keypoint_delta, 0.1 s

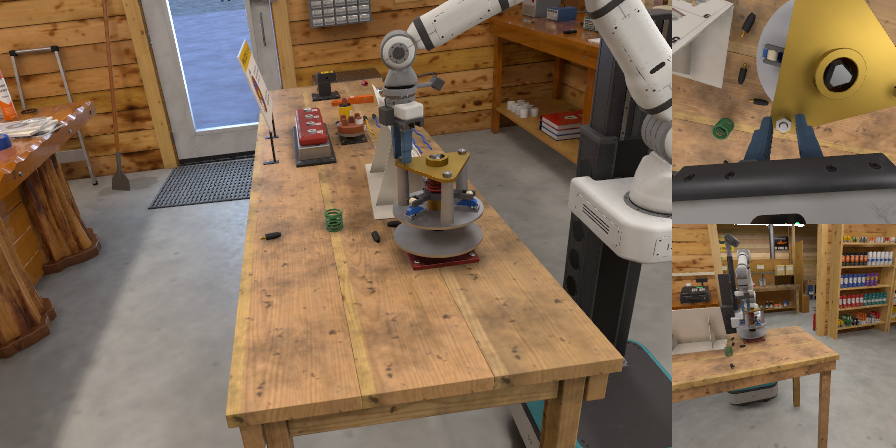R 108 406 1120, 0 100 0, 40 0 -92, 26. Base. Camera 638, -4 45 89, 100 9 0

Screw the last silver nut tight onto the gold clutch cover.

R500500500482500487517500514 B500500500
